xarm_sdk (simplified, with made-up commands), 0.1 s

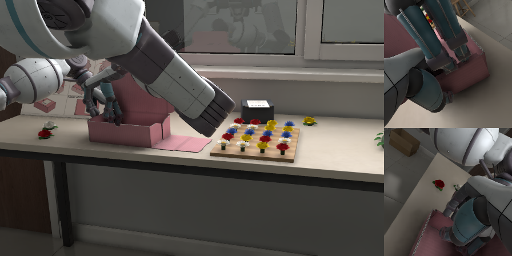R 731 109 849, 4 7 -100, 10 99 7, 25, tips 22 35 153, 30 81 155, 6 81 155. L 800 137 779, 2 0 -100, 3 100 0, 7, tips 22 -55 149, 29 -78 153, 6 -85 152. Base. Camera -550 -611 1199, 92 28 -28, 29 -96 -2
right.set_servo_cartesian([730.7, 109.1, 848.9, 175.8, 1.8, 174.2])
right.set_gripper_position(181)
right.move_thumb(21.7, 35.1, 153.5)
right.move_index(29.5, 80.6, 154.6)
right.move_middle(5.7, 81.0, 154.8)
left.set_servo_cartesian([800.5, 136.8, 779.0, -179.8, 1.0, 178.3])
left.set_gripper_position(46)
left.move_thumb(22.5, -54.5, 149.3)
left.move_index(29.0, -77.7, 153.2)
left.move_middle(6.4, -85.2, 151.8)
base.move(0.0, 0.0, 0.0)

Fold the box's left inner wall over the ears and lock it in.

right.set_servo_cartesian([732.2, 106.5, 832.8, 176.0, 1.7, 174.2])
right.set_gripper_position(177)
right.move_thumb(21.6, 35.6, 153.4)
right.move_index(29.5, 80.2, 154.6)
left.set_servo_cartesian([801.0, 136.1, 768.9, -180.5, 0.8, 178.1])
left.set_gripper_position(3)
left.move_thumb(24.7, -73.1, 141.2)
left.move_index(29.3, -59.2, 146.5)
base.move(0.0, -0.1, 0.0)
